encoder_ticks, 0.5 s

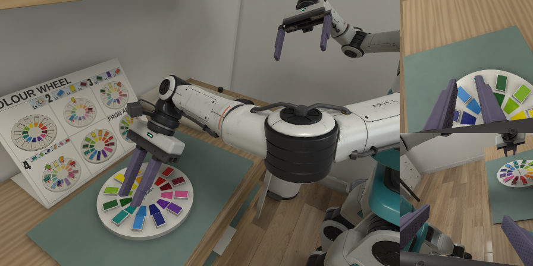R joints 61 36 -37 100 -63 89 -16, 400 -37 340, -27 81 -52, 90 3 -43, 128. L joints 78 56 -88 76 -129 91 109, 532 550 114, 5 58 -81, 100 -7 1, 33. Torso joints 392. Base. Camera 193 780 576, 46 -67 -58, -81 -59 4
2740,2453,1627,3185,1337,3061,1867,128,2932,2682,1044,2914,581,3087,3291,33,392,0,0,2048

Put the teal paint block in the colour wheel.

2742,2452,1627,3184,1336,3061,1869,128,2975,2860,1059,3271,588,3143,3247,33,391,0,0,2048
